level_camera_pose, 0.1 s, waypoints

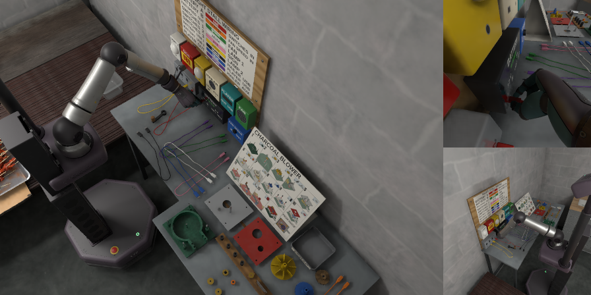R -94 1582 1183, 52 80 30, 51 0 -86, 0, tips 14 39 123, 16 59 125, 7 45 63, -10 43 56, -22 41 51. Base. Camera 1634, 1 87 50, 100 -1 0
R477895546552580530551500414000t500500500i500500500m500500500r500500500l500500500 B500500500

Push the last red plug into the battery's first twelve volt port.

R477895546552580532552500415001t503508497i502491497m500499501 B500500501
